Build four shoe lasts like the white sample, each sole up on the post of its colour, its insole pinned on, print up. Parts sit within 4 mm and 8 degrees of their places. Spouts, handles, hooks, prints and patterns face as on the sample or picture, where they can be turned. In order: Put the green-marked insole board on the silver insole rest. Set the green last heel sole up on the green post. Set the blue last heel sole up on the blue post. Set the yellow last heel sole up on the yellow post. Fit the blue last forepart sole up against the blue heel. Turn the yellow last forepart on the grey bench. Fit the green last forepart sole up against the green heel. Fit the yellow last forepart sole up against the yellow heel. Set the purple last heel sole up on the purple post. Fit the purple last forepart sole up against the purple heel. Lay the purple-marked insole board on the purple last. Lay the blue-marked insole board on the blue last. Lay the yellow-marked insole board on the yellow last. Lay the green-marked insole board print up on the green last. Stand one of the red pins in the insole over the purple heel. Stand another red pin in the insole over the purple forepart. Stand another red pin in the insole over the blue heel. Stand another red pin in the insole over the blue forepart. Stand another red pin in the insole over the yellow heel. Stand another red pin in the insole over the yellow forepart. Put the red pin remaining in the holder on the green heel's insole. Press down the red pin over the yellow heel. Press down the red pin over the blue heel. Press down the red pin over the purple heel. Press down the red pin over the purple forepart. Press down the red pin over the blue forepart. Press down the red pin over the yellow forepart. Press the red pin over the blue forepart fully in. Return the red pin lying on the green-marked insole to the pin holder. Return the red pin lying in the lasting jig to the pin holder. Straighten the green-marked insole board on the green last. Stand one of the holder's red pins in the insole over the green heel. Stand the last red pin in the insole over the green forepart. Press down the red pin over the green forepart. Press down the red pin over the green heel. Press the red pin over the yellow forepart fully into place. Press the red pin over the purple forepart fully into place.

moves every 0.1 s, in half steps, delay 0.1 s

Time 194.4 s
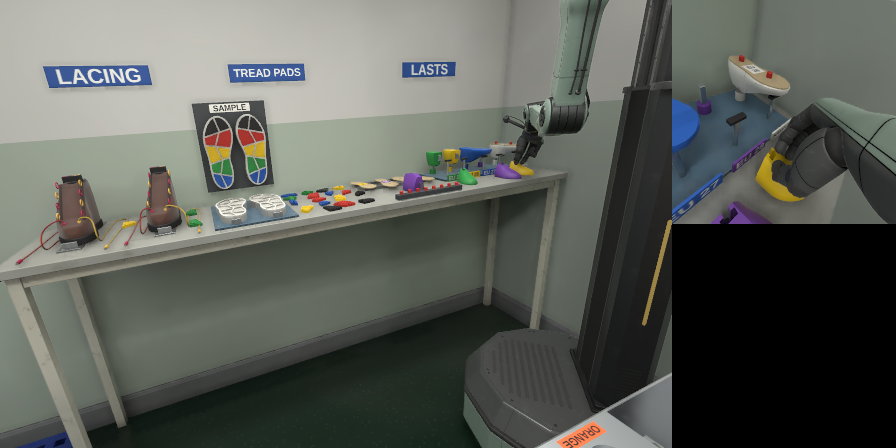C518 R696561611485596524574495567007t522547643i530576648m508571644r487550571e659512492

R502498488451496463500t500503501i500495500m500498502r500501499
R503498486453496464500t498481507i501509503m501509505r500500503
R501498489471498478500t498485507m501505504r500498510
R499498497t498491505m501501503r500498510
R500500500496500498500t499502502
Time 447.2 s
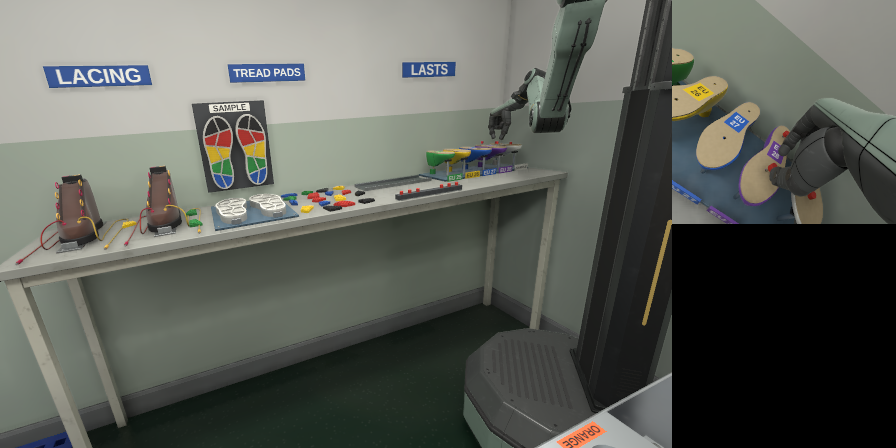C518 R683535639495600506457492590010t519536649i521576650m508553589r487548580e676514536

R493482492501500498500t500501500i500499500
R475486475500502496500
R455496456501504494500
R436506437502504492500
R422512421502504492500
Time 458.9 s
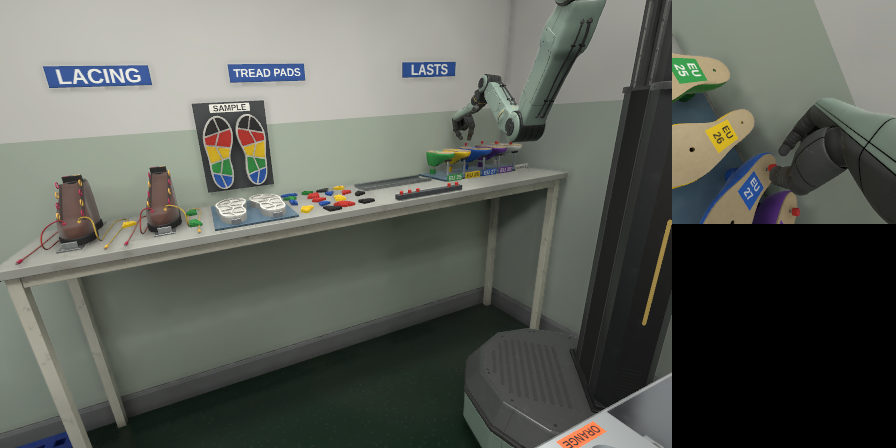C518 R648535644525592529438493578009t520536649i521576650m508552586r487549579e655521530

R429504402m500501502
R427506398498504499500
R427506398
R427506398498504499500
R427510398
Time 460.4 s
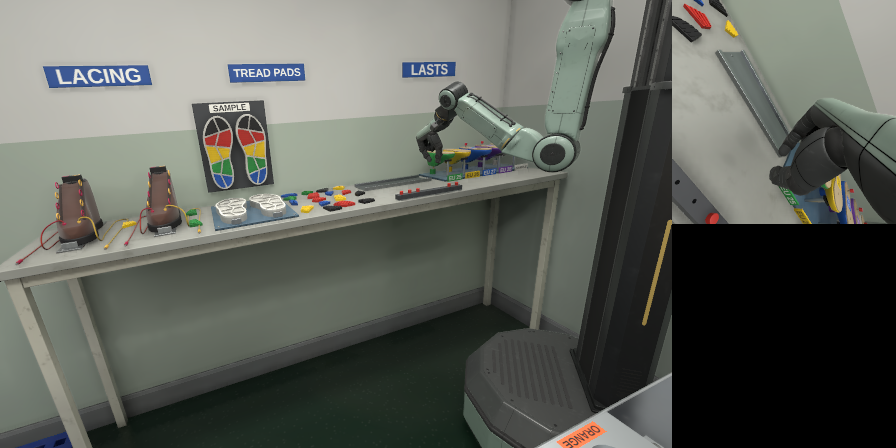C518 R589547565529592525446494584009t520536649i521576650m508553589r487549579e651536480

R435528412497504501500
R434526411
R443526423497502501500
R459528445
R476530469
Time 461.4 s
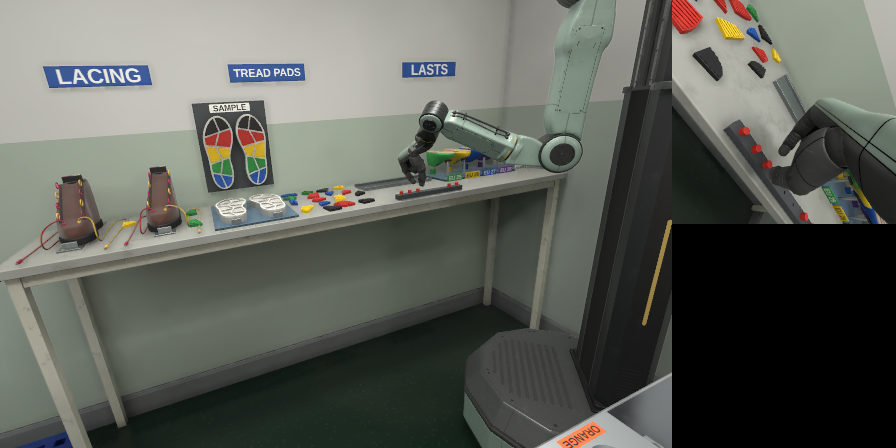C518 R569561537530593524448495585009t520536649i521576650m508553589r487549579e650536479

hold
R500508500
R500516500
R501522498
R501522498t499502500i500498500
R500516500t500505500i501495500
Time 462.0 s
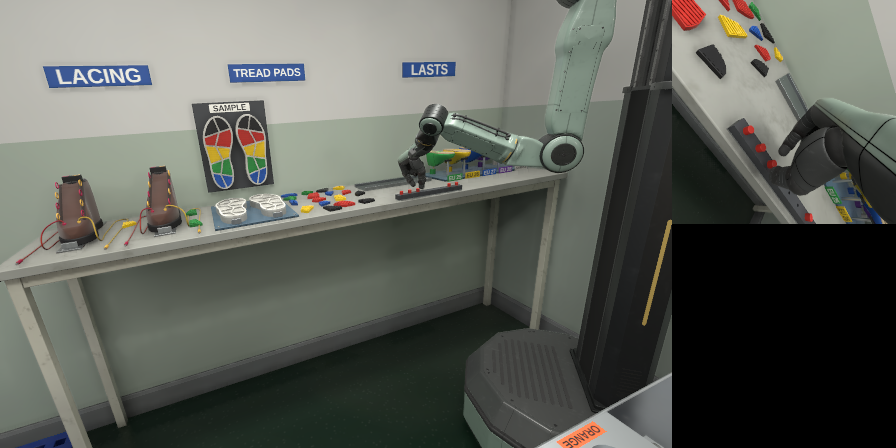C518 R569563537529593523448495585009t520536649i521576650m508553589r487549579e651536479

R500508500t500505500i501495500
R500504500t500505500i501495500
Rt500505500i501495500
Rt500502500i500495500
Rt500503499i500497499
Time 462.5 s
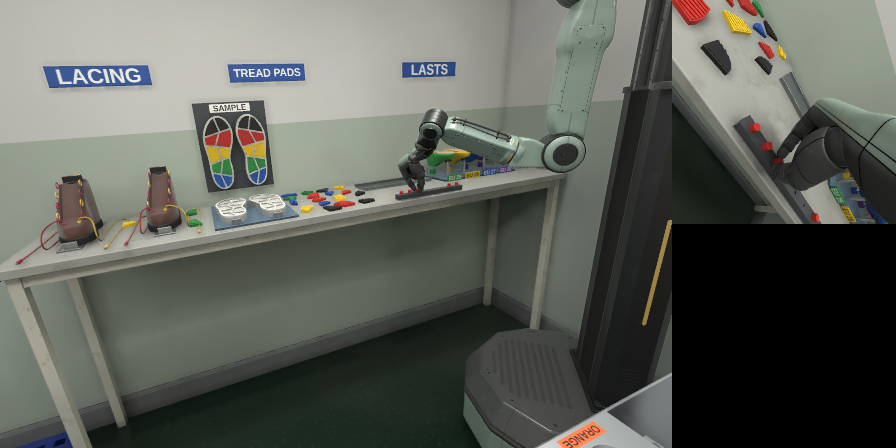C518 R569566537529593523448495585000t520542649i522570651m508553589r487549579e651536478

Rt500504498i500497498m500500497r500500498
Rt501507498i501495498m500499496r500500496
hold
Rm500500496r500500497
hold
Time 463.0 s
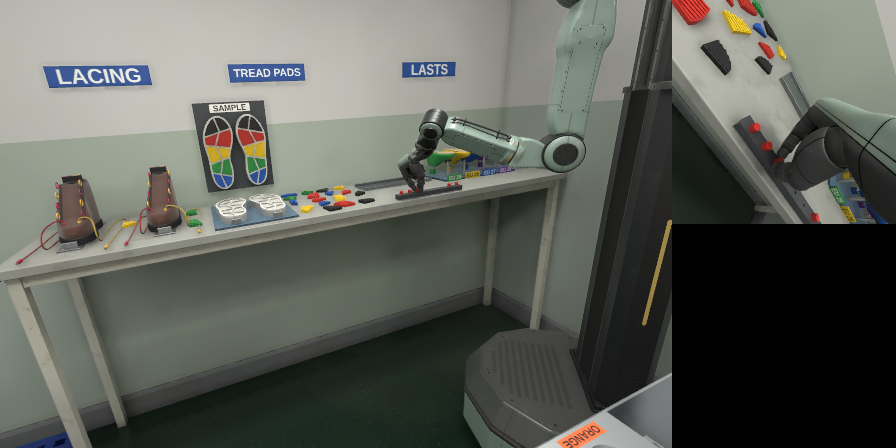C518 R569566537529593523448495585000t519543649i522569650m508552586r487549576e651536478

hold
R500486500m500500499r500501499
R500472500
R500460500
R503454504
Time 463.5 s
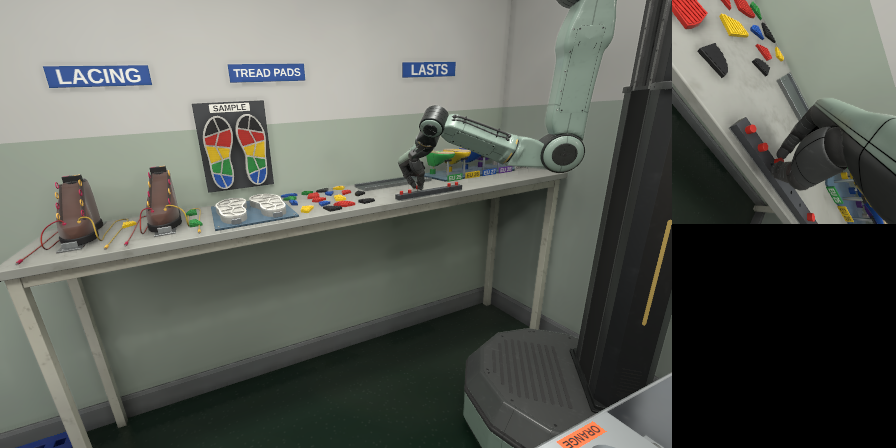C518 R569563537529593524448495585000t520543649i522570650m508553583r487550574e651536479

R513460514
R529468531
R553472555501502498500
R570474573
R578476579
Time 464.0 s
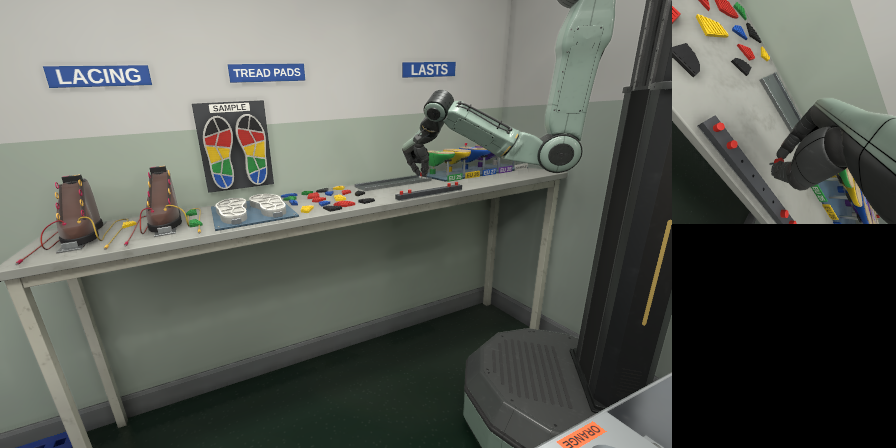C518 R575553544530593523448495585000t520543649i522570650m508553583r487550574e651536479

R580476580
R576474578
R575474577
R575476577
R576476578
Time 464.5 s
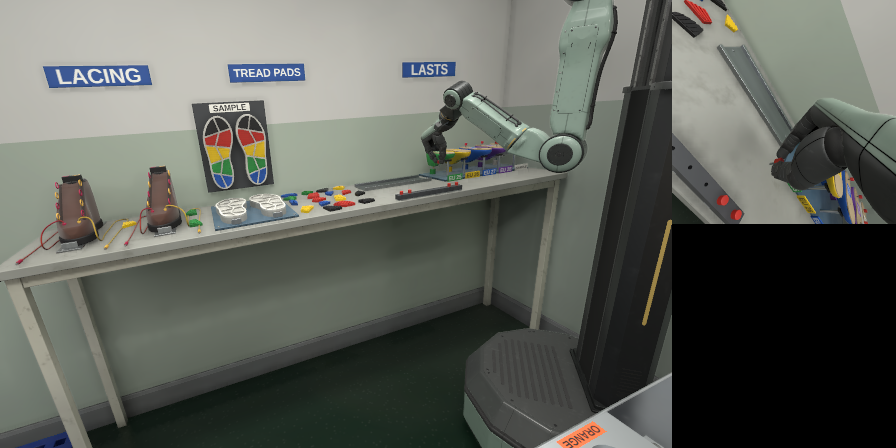C518 R597546565530593523448496586000t520543649i522570650m508553583r487550574e654536478

R575476577
R576474578
R577474581
R580474585
R585472587
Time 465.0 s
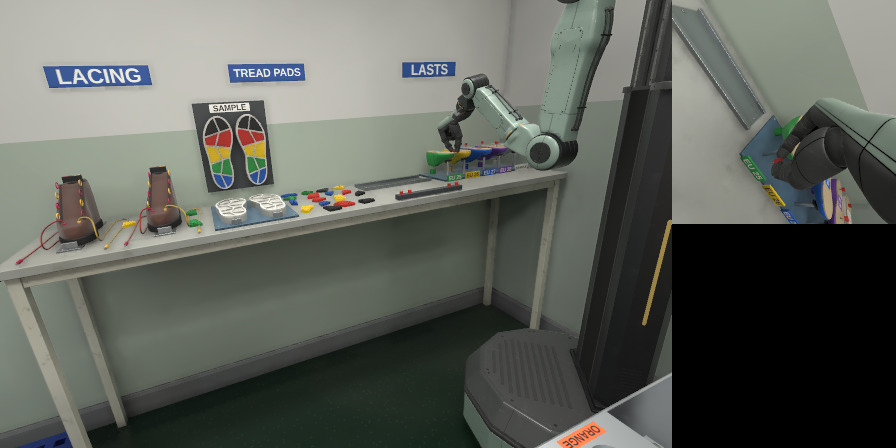C518 R618539587530593523448495585000t520543649i522570650m508553583r487550574e650535487

R587474588
R585476587
R587482588
R587488588
R582492586
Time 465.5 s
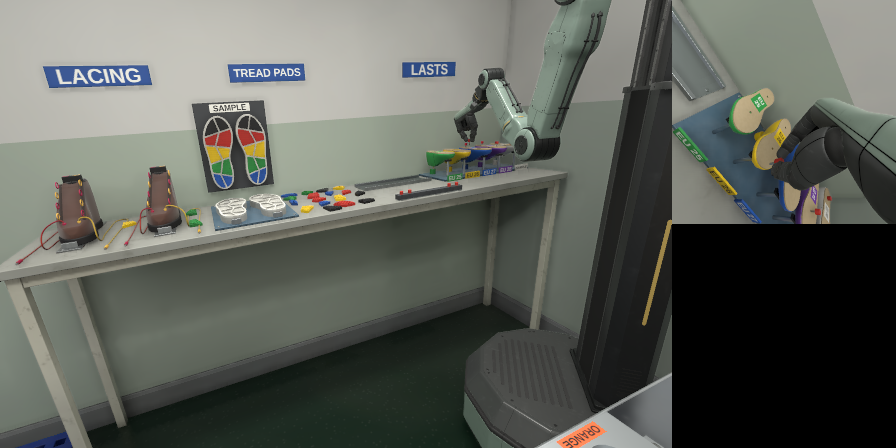C518 R642533612530593523448495586000t520543649i522570650m508553583r487550574e651531507

R573496576
R554506557
R533514535
R514522516
R501528503
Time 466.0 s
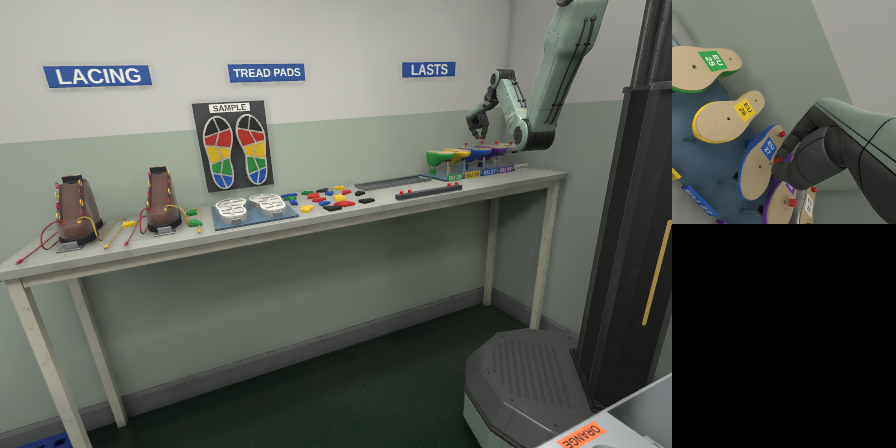C518 R660533630530593523448495586000t520543649i522570650m508553583r487550574e657526521

R496520498
R498506499
hold
hold
R499504497504500500500
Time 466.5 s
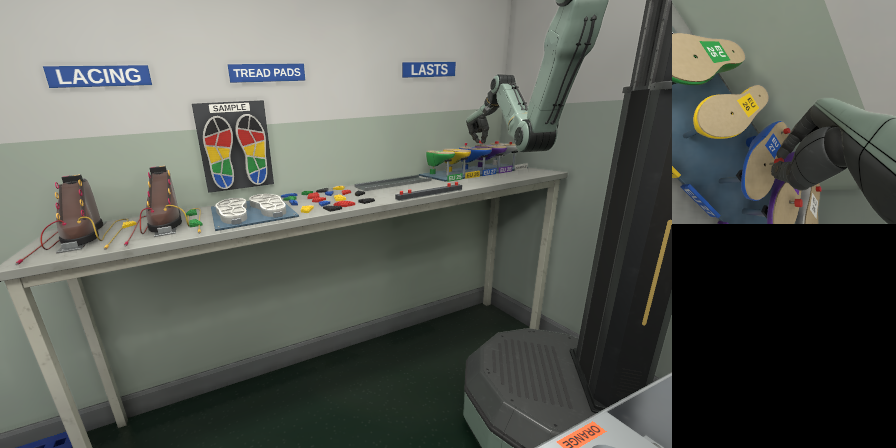C518 R660537630530592523449495586000t520543649i522570650m508553583r487550574e657527519

R498508495510500503500
R501510494508500502500
R502510496504500500500
R502510501
R501508503
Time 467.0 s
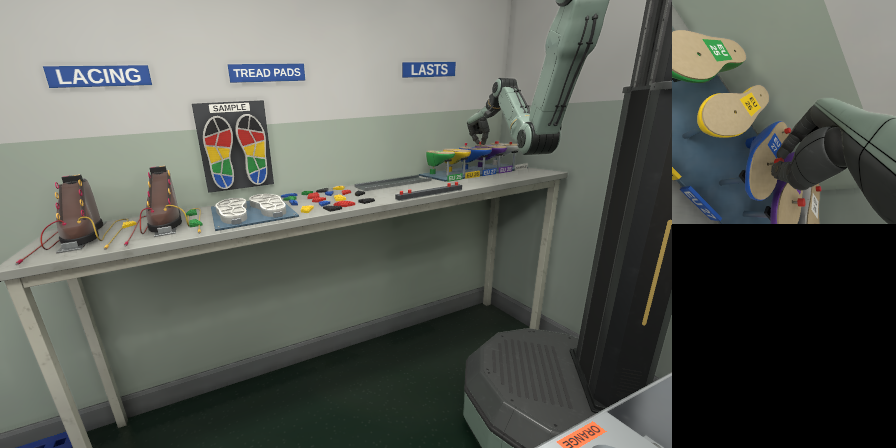C518 R660539629529591528449490585000t520543649i522570650m508553583r487550574e657529514

R499506502
R500508500
hold
hold
hold
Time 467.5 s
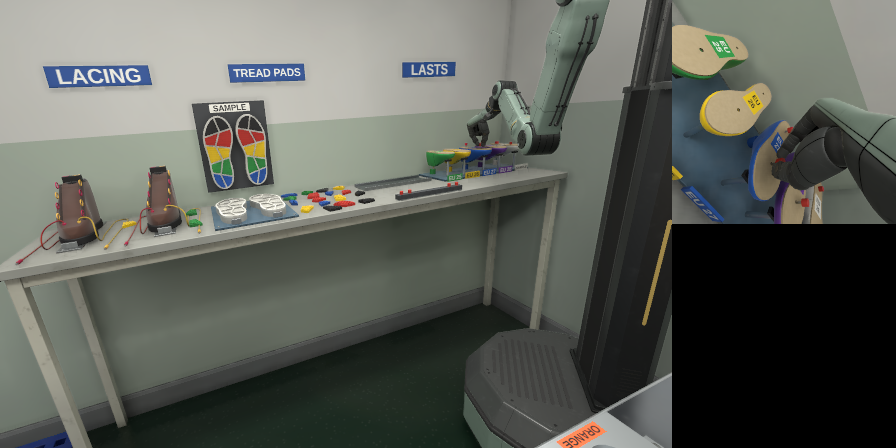C518 R661541630529591529449490585000t519543649i522569650m508553583r487550574e657529514

R500498500
R500492500
hold
hold
Rt500501500r500500499
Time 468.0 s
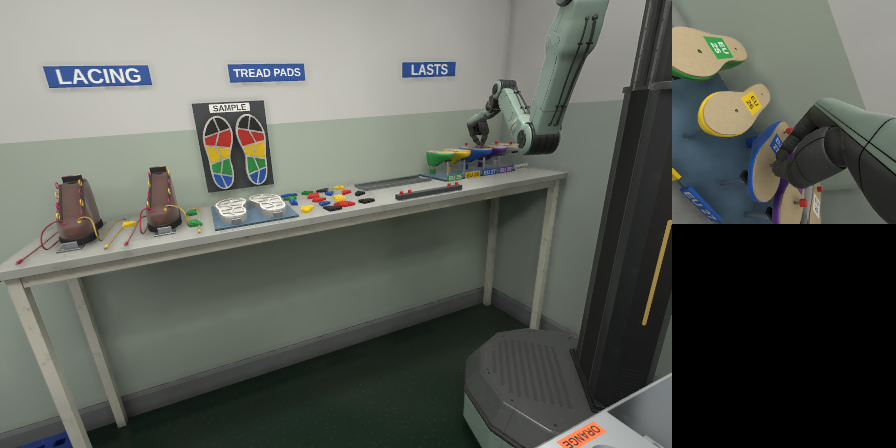C518 R661540630529591528449490585000t520548648i522565649m508553583r487550574e657529514

hold
Rt499499501i499501501m499500507r500499506
Rt499502501i500499501
Ri500498501m500500505
Rt500496500i500504500
Rt500491500i499508500
Rt500489500i499510500
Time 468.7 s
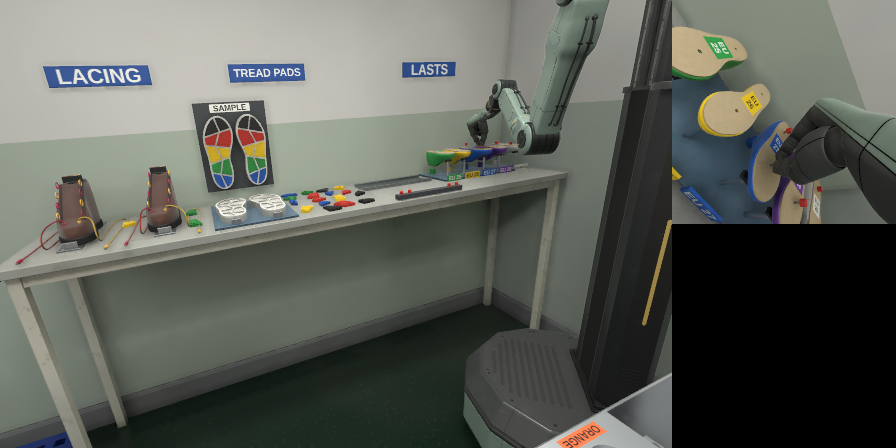C518 R661540630529591528449490585000t519547649i522566651m508552589r487549579e657529514

Ri499507500
hold
hold
hold
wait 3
R500496500
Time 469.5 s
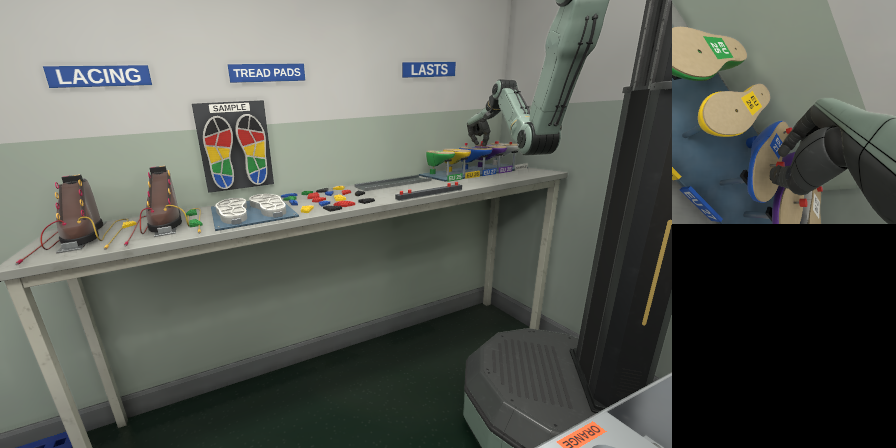C518 R661540630529591528449490585008t519537649i521575650m508552589r487549579e657529514

R500486500
R500478500
R500476500
R500478500
hold
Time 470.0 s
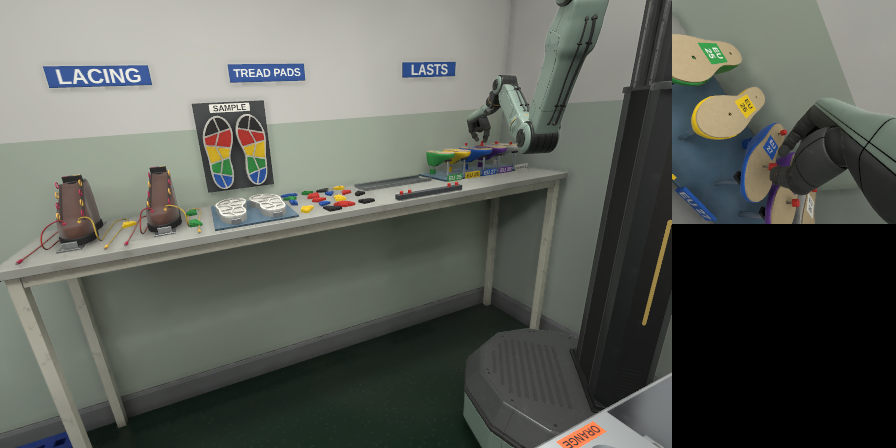C518 R661536630529591528449490585008t519537649i521575650m508552589r487549579e657528516

R500496500
hold
hold
R504504502497500505500
R509506505495500513500
R511508508492500520500
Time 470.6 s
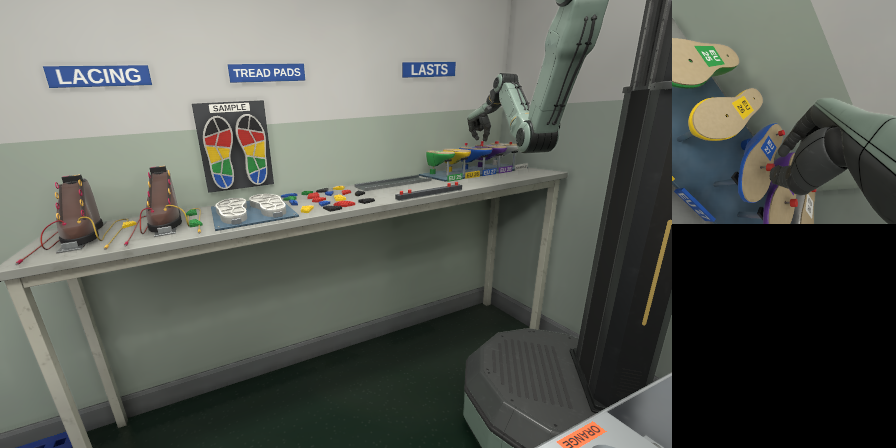C518 R661535630528592528449490585008t519537649i521575650m508552589r487549579e658528517

R513512509490500524500
R512516506493500519500
R507520504496500512500t500503500i500498500
R502518501499500506500t500507500i500495500
R500512500499500502500
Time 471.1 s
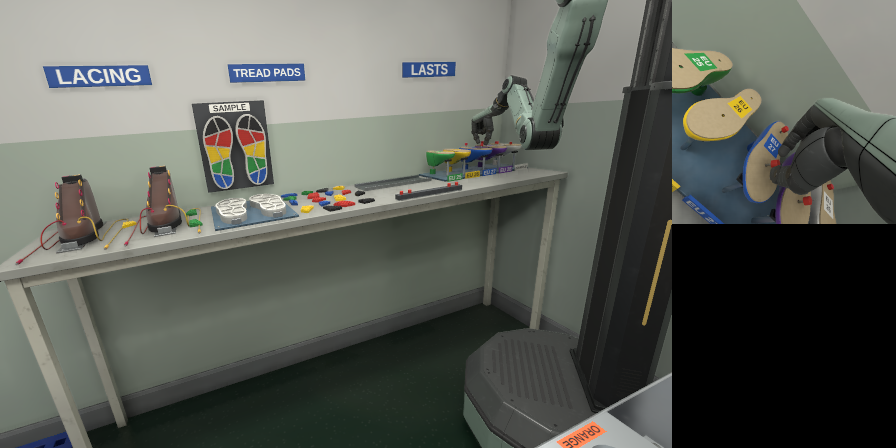C518 R663539632512597521451487586008t519537649i521575650m508552589r487549579e662526521

R500506500t500506500i501495500
R500502500t500500499i501495500
Rt500502499i500498500
Rt500506498i500496498m500500499r500500499
Rt501506499m500500496r500500497
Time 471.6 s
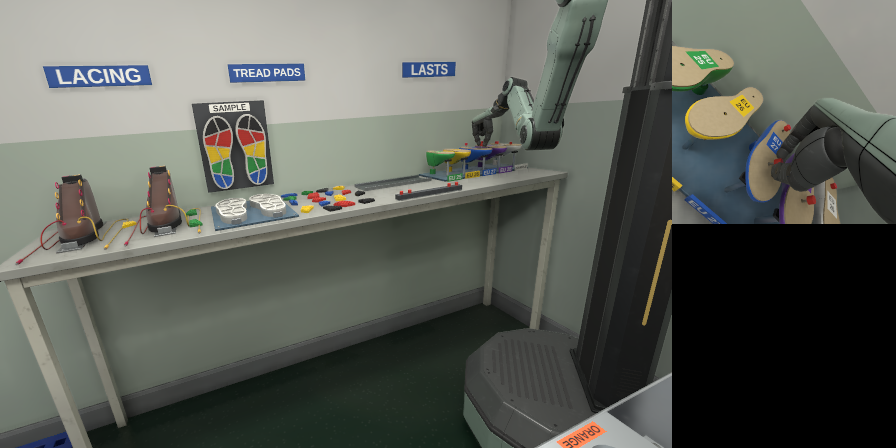C518 R663541632511597521451487586000t519542649i521569651m508552589r487549579e662526520

Rt501506499r500500496
Rm500500496
Rm500500497r500501497
hold
hold
R498500499505500496500
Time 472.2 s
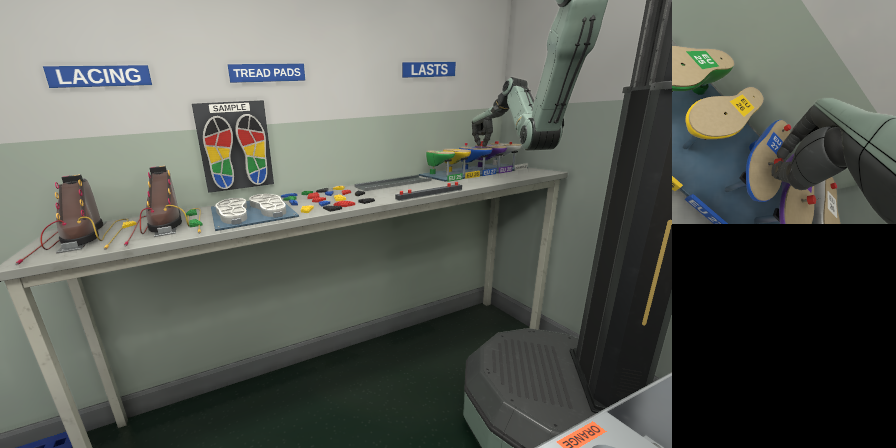C518 R663541632511597521451487586000t519543649i521569650m508553583r487550574e662526520

R495500497507500490500
R493500496510500485500
R491500495514500482500
R492500494515500481500
R492500494513500480500
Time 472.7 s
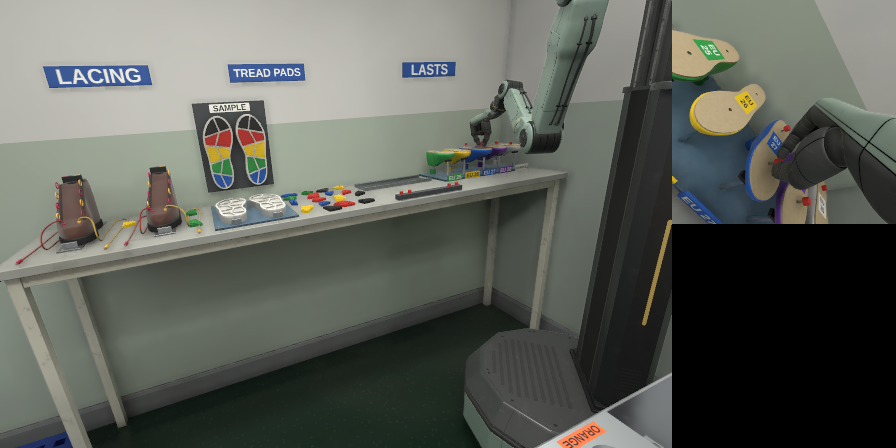C518 R662541631522593529449485585000t519543649i521570650m508553583r487550574e659528515

R494502495512500481500
R493502496514500482500
R493504496513500484500m500500499
R493502496509500487500i500499500
Rr500500499
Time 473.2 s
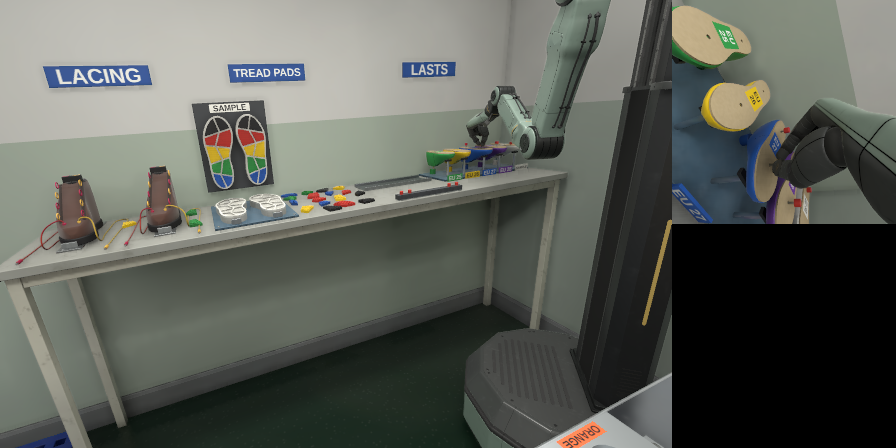C518 R661541630536585539447484583000t520547648i522566649m508553583r487550574e656531507

R500502500
R502502501500500500500
hold
hold
hold
R500500500
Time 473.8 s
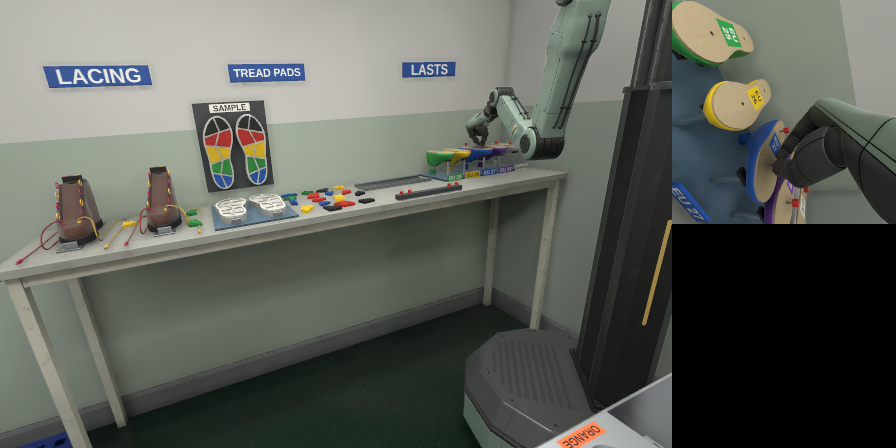C518 R661541630539583541446484583000t520547648i522566649m508553582r487550573e655532506

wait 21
Rt500499500i500501500m500500501r500500501
Rt499494501i499505501m500500503r500499503
Rt500490501i499509501r500499506
Rt500490501i499509501m500500503r500499506
Rm500500503
hold
Rm500500503
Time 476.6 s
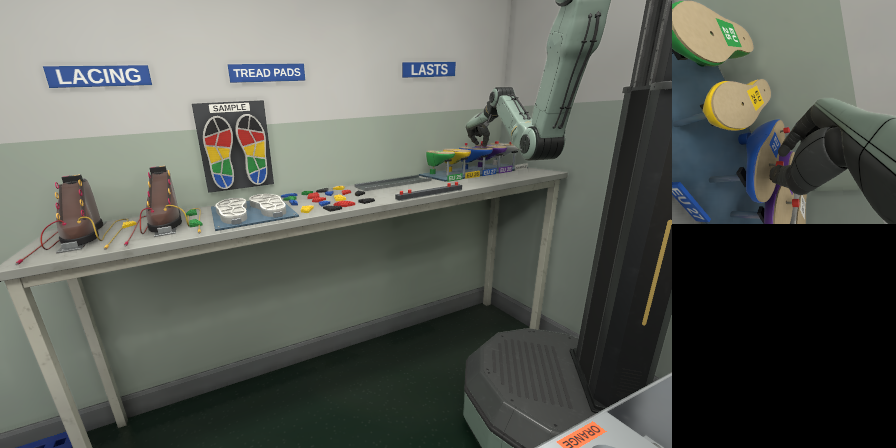C518 R661541630539583541446484583009t520536649i521576650m508553587r487548580e655532506

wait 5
R500498500499500502500
R502498501496500507500
R502498501496500512500
R504498502494500515500
R504496502494500515500
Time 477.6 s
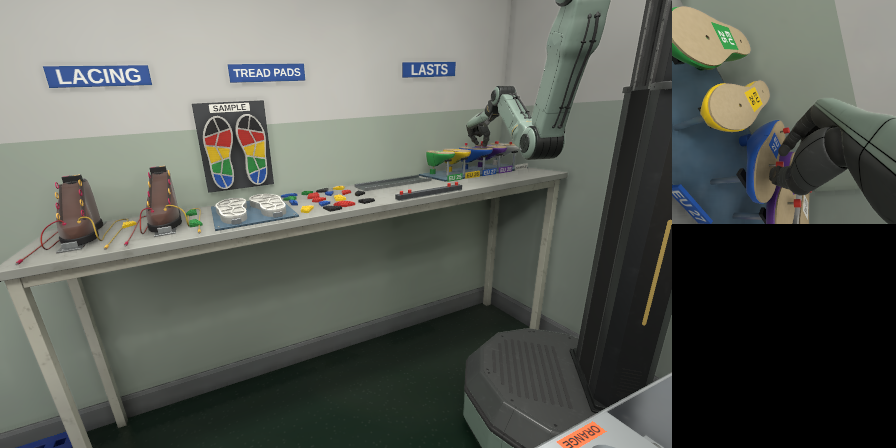C518 R661541630535585539447483583009t520536649i521576650m508553589r487548580e656531507

R504496502495500513500
R503498499495500509500
hold
hold
R498498499
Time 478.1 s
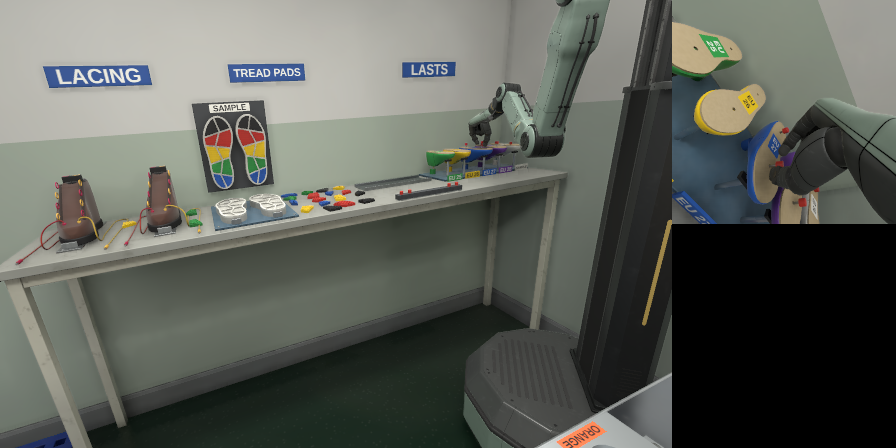C518 R661540630526590535449482584009t520536649i521576650m508553589r487548580e658530510

R498488499
R500476500
R499470502500504500500
R501472503499510502500
R501484503499522506500
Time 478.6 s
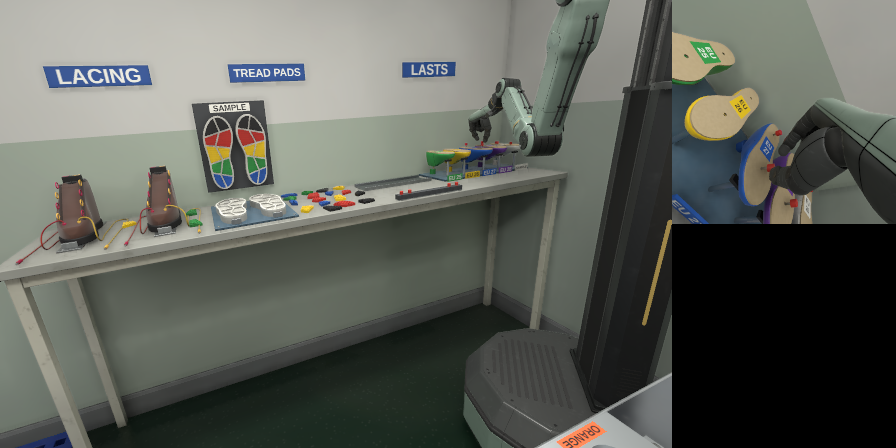C518 R661535630527590535451482585009t520536649i521576650m508553589r487548580e658530512

R501496503497534510500
R503500504496546512500
R502500505496552512500
R502500505495556513500
R503502506494558512500
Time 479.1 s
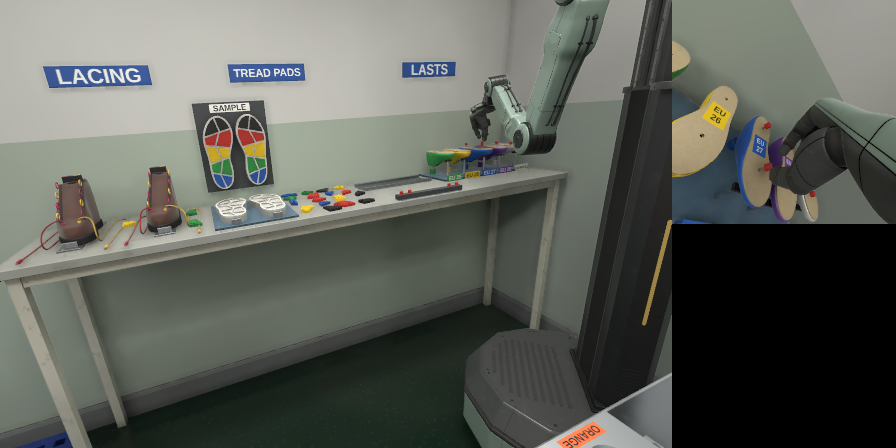C518 R662534631528594521489481598009t520536649i521576650m508553589r487548580e654529515

R503502506494556512500
R503502506495556513500
R506500505495556513500
R506500505495556513500
R504500505496550512500
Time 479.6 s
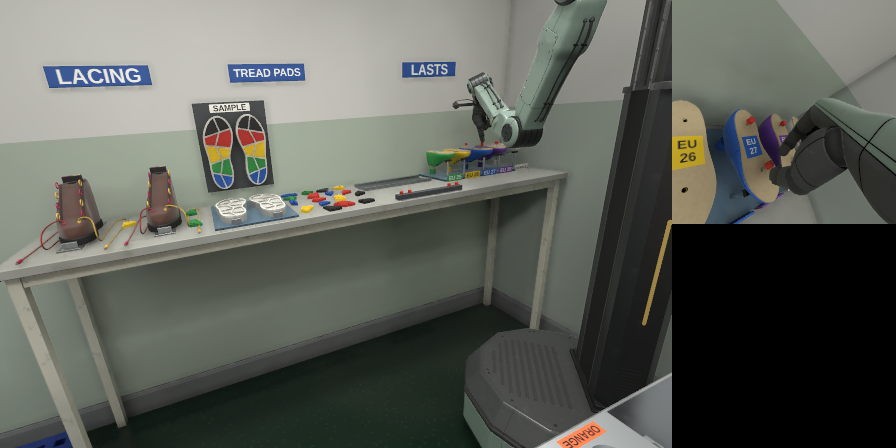C518 R663535632521598502544489589009t520536649i521576650m508553589r487548580e650524525

R503500504495542509500
R504500502496528507500
R502500501498516504500
R502500501499508502500
hold
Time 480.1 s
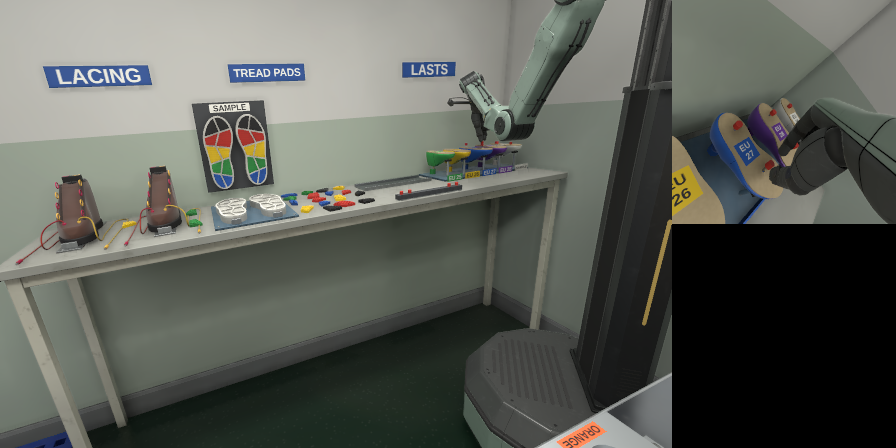C518 R664535632514599494569495573009t520536649i521576650m508553589r487548580e647519534

hold
hold
R500510500
R502518501
R502524501
R500522500
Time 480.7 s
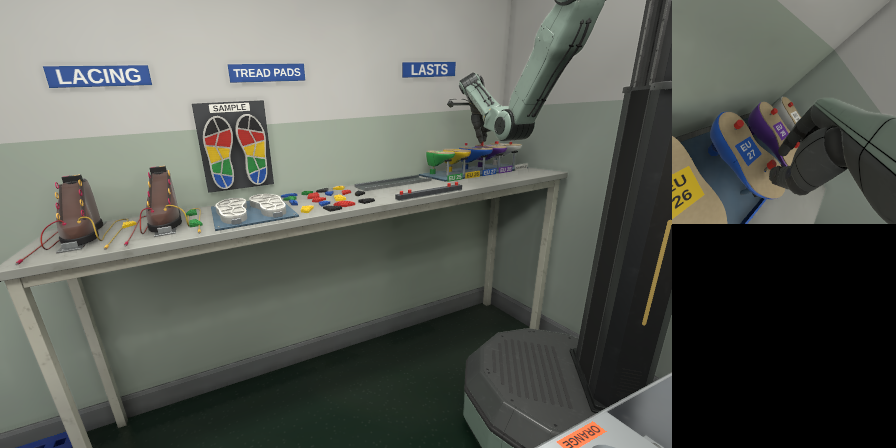C518 R664537632513599494569495572009t520536649i521576650m508553589r487548580e647519534

R496514498
R495506497t500503500i500498500
R496502495t500506500i501494500
R496500495t500506500
R497500496t500506500i500499500
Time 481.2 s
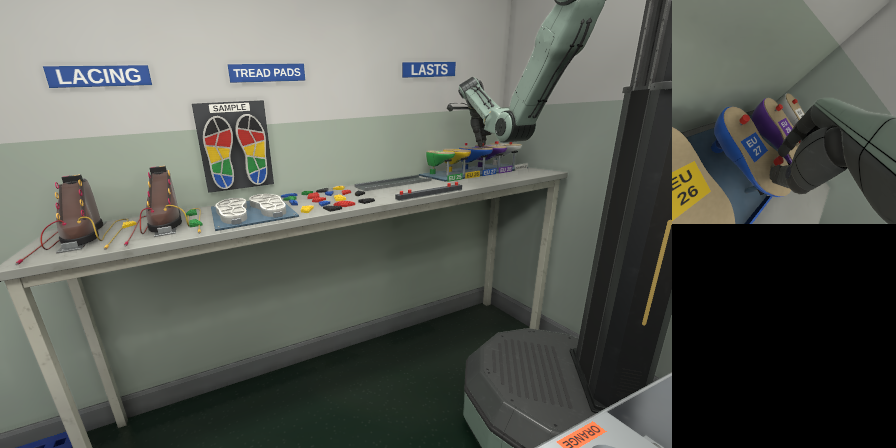C518 R663541632513599494569495572006t520539649i521574650m508553589r487548580e647520532

R497500496t499505500
Rt500501499i500498499
Rt500503498i501493498m500500498r500500498
Rm500500496r500500497
Rr500500496
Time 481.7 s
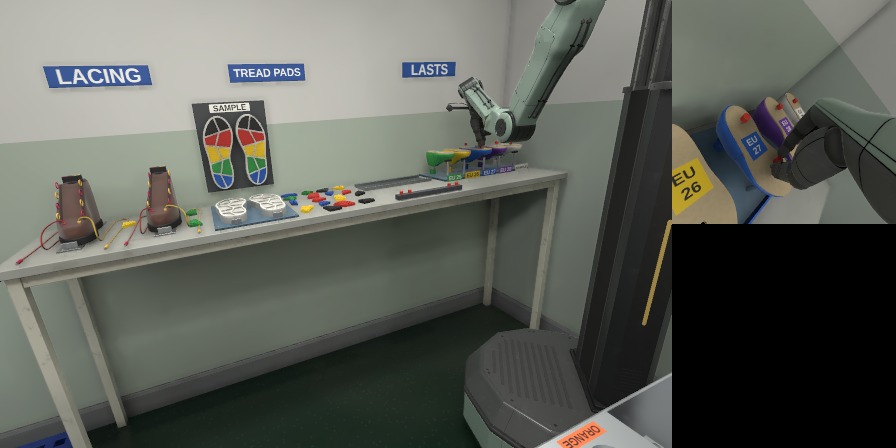C518 R662541631513599494569495572000t520543649i521572650m508553589r487548580e647520532

Ri500496499m500500496r500500497
Rm500500497r500501497
hold
hold
R500502500
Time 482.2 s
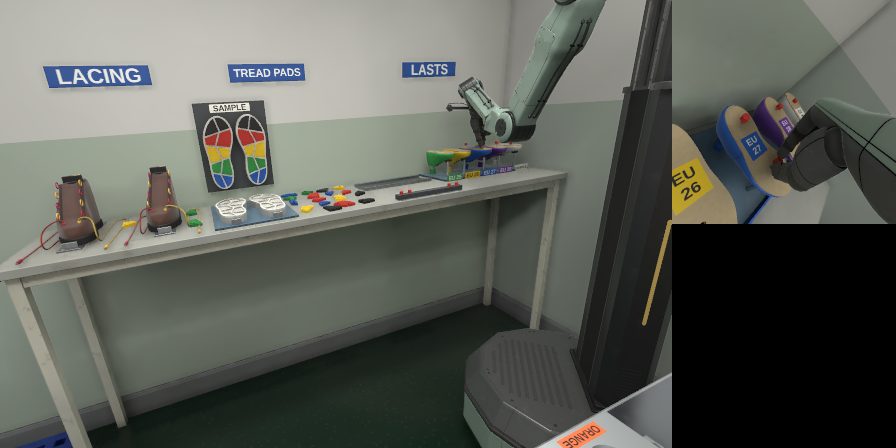C518 R663541631513599494569495572000t519543648i521571650m508553583r487549574e647520532

Rt501504499m500500499r500500499
R500504500i501496499m500500498
Rr500500499
R500504500i501495499r500500499
Rt501505499m500500499
Rr500501499
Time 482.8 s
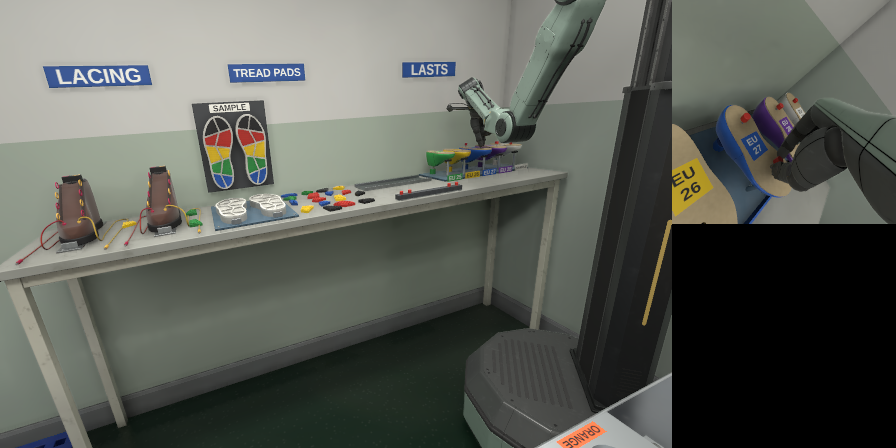C518 R663541631513599494569495572000t519543648i522571650m508553582r487549573e647520532

Rm500500499
Rt501503499i500496499
Rt500501500i500499500r500499500
R500502500t500499500i500501500m500500501
R500500500
R500498500t500499500i500501500
Rt500499500i500501500
Rt501497500i500503500
hold
Rt500497500m500500502r500500503
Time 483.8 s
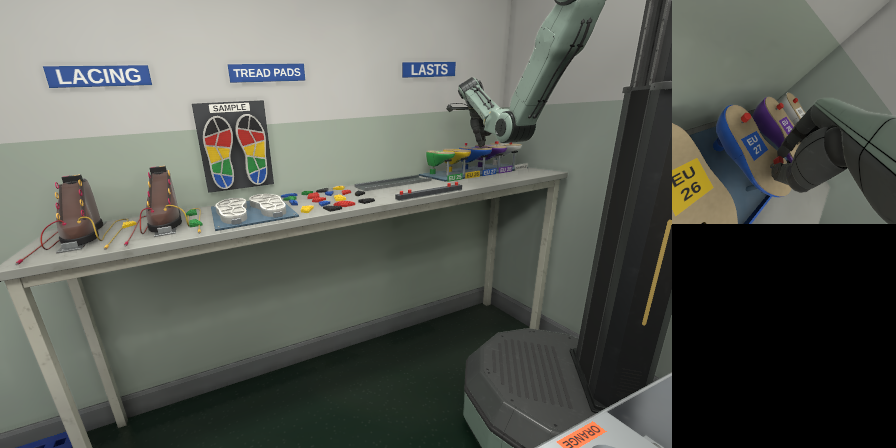C518 R663541631513599494569495572003t519541648i521573650m509553582r487549572e647520532

Rt500497500i499501500m500499504r500499505
Rm499500506r500499506
R500496500m499499504
R500486500m500500503r500500503
R497472496m500500502
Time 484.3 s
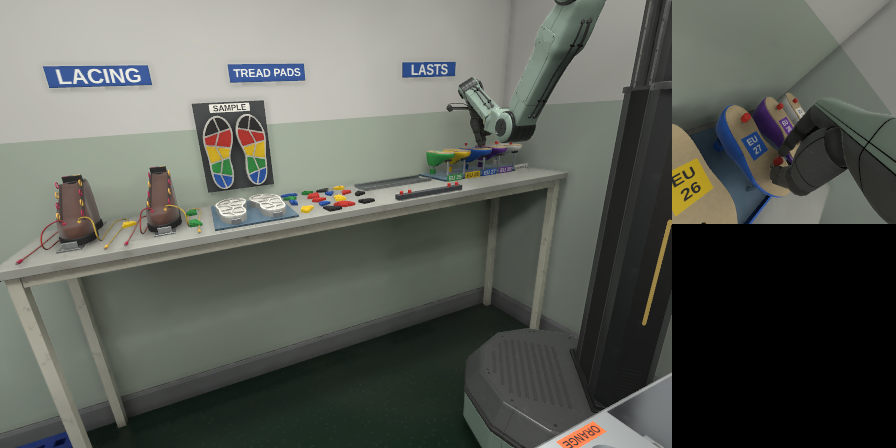C518 R663541631513599494569495572008t519537648i521576650m508552587r487548578e647520532

R490466488499496497500
R478468477499492497500
R453482455499486497500
R431498437498480495500
R418510423498474495500
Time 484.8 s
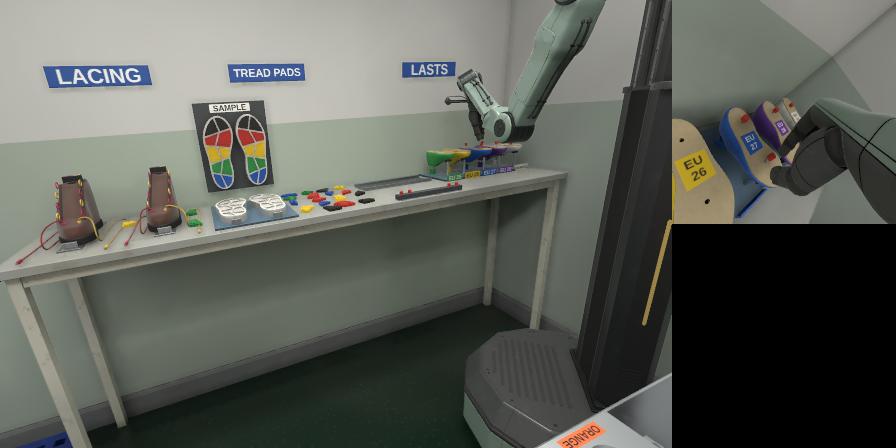C518 R657533626515599495564494576008t519537648i521576650m508552589r487548580e645521530

R411516415498470495500
R409520412497470494500
R409522412497472494500
R409522412497472494500
R409524412497470494500
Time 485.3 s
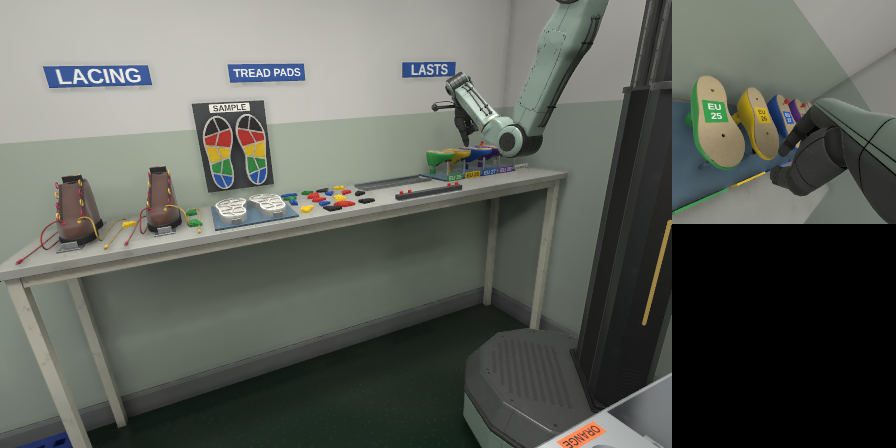C518 R634537604523597499541491591008t519537648i521576650m508552589r487548580e641530509

R409524412498470495500
R409524412497470496500
R410524412496472495500
R410524412497472494500
R410524412497470494500
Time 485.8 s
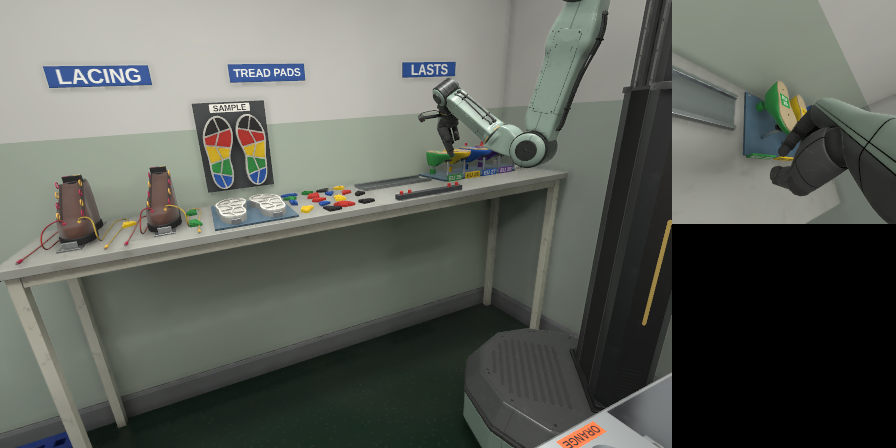C518 R609543580528596505514490598008t519537648i521576650m508552589r487548580e642534491

R409524412496470495500
R409524412496470495500
R409524412496470495500
R409524412496472495500
R410524412496472495500
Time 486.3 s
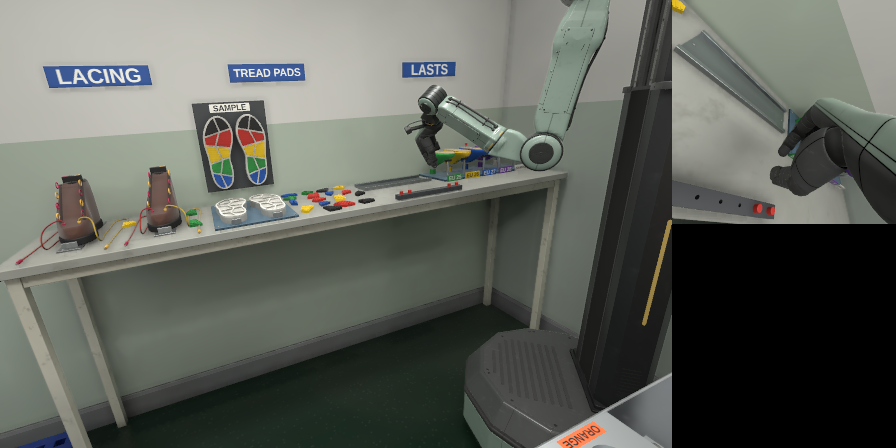C518 R587549559532594512489492599008t519537648i521576650m508552589r487548580e642535484

R415522417497472496500
R424520426497474496500
R443522445497482496500
R462528464496488498500
R480532483
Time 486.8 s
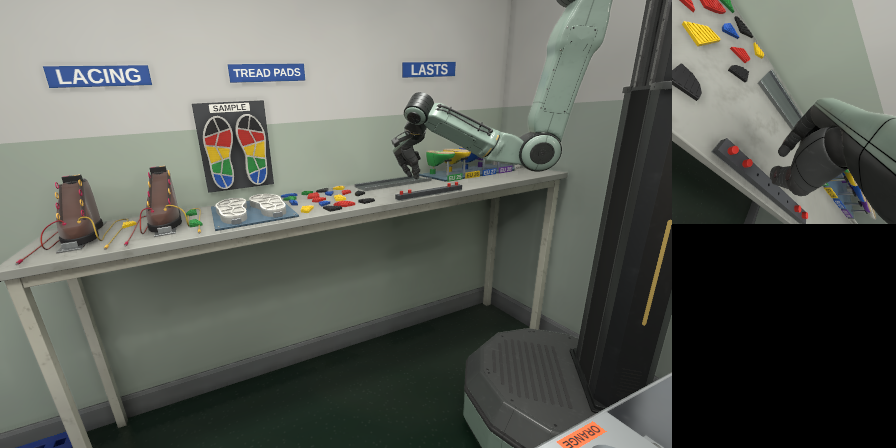C518 R564555536534592519463494593008t519537648i521576650m508552589r487548580e637534481

R494530495499498502500
R500518500
hold
hold
R500510500
